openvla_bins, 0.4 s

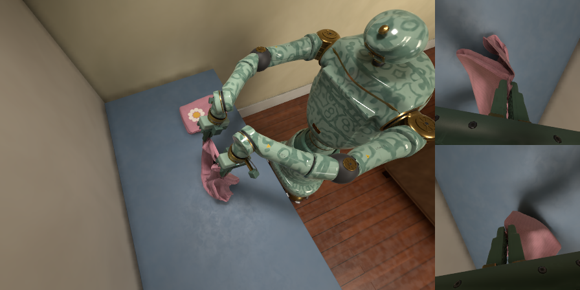R -46 -28 845, -32 57 76, 85 -18 50, 5. L 25 106 778, -32 58 75, -85 18 -50, 5. Base. Camera 971, -2 -46 -89

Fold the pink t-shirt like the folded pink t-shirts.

130 128 130 128 128 128 14 130 129 131 128 128 128 0 128 128 128
